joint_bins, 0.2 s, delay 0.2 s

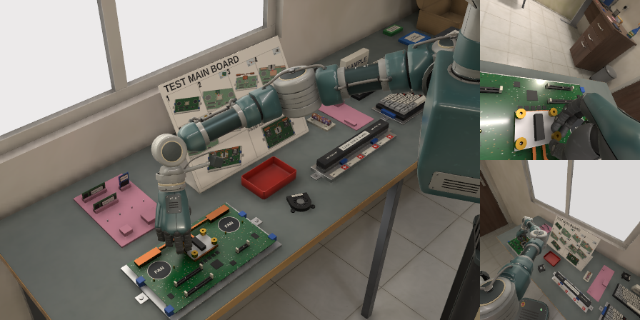R joints 71 -2 -87 42 106 -69 -78, 573 141 849, 3 -9 -100, -39 91 -9, 9, tips 15 33 124, 23 58 125, 6 57 125, -10 40 65, -21 39 59. Torso joints 732. Base. Camera 189 948 1802, 23 -75 -63, -96 -29 0

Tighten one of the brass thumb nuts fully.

134 138 112 156 92 157 223 0 128 127 129 128 128 128 128 128 128 128 128 127 129 128 127 128 128 128 128
